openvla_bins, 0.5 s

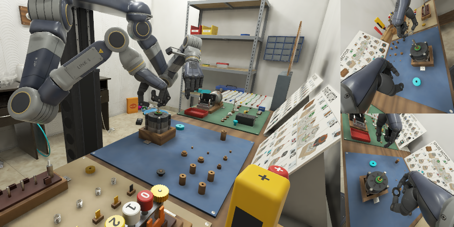R -56 -18 654, -8 94 34, 98 0 21, 14, tips 17 26 107, 17 66 109, 6 44 66, -10 41 59, -21 41 53. L 72 -79 819, -7 95 32, -4 -32 95, 12, tips 15 -28 124, 15 -66 125, 7 -43 74, -10 -40 66, -21 -39 59. Base. Camera 332, 6 -95 -32

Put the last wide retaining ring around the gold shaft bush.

140 97 166 131 83 113 0 128 128 128 128 128 128 128 128 128 128 128 128 128 128 128 128 128 128 128 128 128 33 128 128 128 128 128 128 128 128 128 128 128 128 128 128 128 128 128 128
